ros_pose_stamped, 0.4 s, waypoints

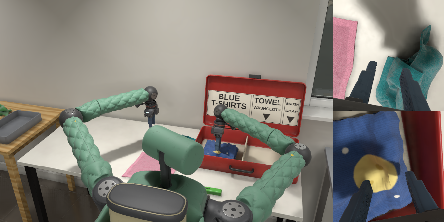R 795 -60 104, -31 0 -95, -95 0 31, 50. L 852 366 162, 0 0 -100, 100 0 0, 36. Base. Camera -824 -317 1146, 85 29 -44, 32 -95 -3
right_pose: {position: {x: 0.7949, y: -0.0597, z: 0.1039}, orientation: {x: 0.699, y: -0.697, z: -0.112, w: 0.112}}
right_gripper: {position: 0.0498}
left_pose: {position: {x: 0.8523, y: 0.3664, z: 0.1621}, orientation: {x: 0.707, y: 0.707, z: 0.000, w: 0.001}}
left_gripper: {position: 0.0357}
base: {forward: 0.0000, left: 0.0000, turn_left: 0.000}

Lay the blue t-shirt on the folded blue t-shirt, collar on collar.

right_pose: {position: {x: 0.7876, y: -0.0601, z: 0.1080}, orientation: {x: 0.699, y: -0.697, z: -0.114, w: 0.112}}
right_gripper: {position: 0.0640}
left_pose: {position: {x: 0.8525, y: 0.3665, z: 0.1619}, orientation: {x: 0.707, y: 0.707, z: 0.000, w: 0.005}}
base: {forward: 0.0000, left: -0.0004, turn_left: 0.000}
